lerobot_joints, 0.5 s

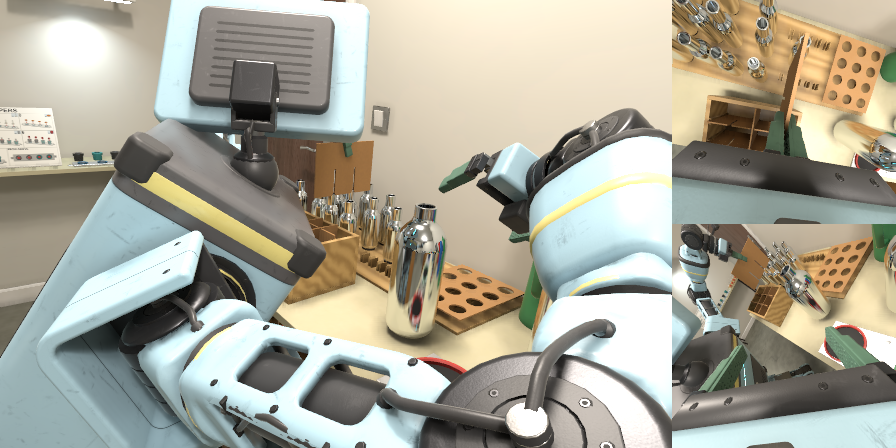R joints 149 58 -88 107 -27 62 -10, 437 -123 392, -6 88 -48, 84 -21 -50, 110. L joints 54 116 7 106 110 -95 44, 389 511 357, 30 14 -94, 46 -89 2, 3. Torso joints 335. Base. Camera 127 -632 542, 20 93 -32, 98 -19 8
{"right_j1.pos": 149.1, "right_j2.pos": 57.9, "right_j3.pos": -88.0, "right_j4.pos": 107.1, "right_j5.pos": -27.3, "right_j6.pos": 61.9, "right_j7.pos": -9.7, "right_grip.pos": 100, "left_j1.pos": 53.5, "left_j2.pos": 115.9, "left_j3.pos": 7.0, "left_j4.pos": 106.4, "left_j5.pos": 110.1, "left_j6.pos": -95.0, "left_j7.pos": 43.8, "left_grip.pos": 3, "t1.pos": 334.6, "forward.pos": 0.0, "left.pos": 0.0, "turn_left.pos": 0.0}

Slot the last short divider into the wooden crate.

{"right_j1.pos": 149.2, "right_j2.pos": 57.6, "right_j3.pos": -88.1, "right_j4.pos": 106.9, "right_j5.pos": -27.4, "right_j6.pos": 61.8, "right_j7.pos": -9.6, "right_grip.pos": 100, "left_j1.pos": 88.0, "left_j2.pos": 127.3, "left_j3.pos": -22.8, "left_j4.pos": 112.0, "left_j5.pos": 116.3, "left_j6.pos": -98.7, "left_j7.pos": 30.7, "left_grip.pos": 0, "t1.pos": 335.0, "forward.pos": 0.0, "left.pos": -0.1, "turn_left.pos": 0.0}
